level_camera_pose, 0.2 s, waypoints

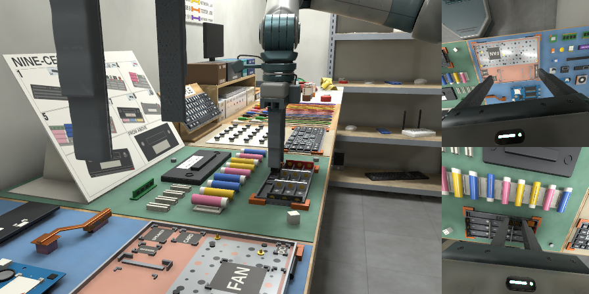R 116 236 780, 0 100 0, 31 0 95, 35. L -68 63 317, 0 100 0, -28 0 -96, 128. Base. Camera 277, 0 26 97, 100 1 0
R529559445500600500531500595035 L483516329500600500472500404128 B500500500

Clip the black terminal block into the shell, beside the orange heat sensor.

R529561445500600500531500595025
